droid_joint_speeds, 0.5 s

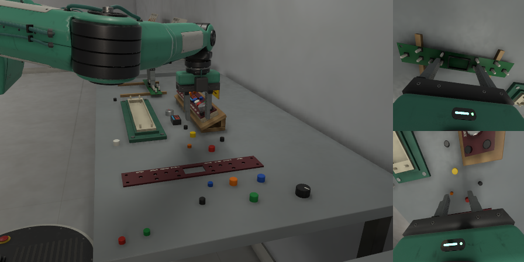R joints 83 42 -88 96 -96 88 -34, 614 -212 886, 0 0 -100, 100 -3 0, 46. L joints 70 65 -79 95 81 -84 30, 581 438 836, 0 0 -100, 0 -100 0, 89. Torso joints 593. Base. Camera 374 -1029 1179, 26 89 -37, 96 -28 0

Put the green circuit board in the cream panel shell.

[0.00, 0.00, 0.00, 0.00, 0.00, 0.00, 0.00, 0.59, 0.10, -0.04, 0.08, 0.23, 0.04, -0.21, 0.25, 0.30, 0.000, 0.000, 0.000, 0.000]
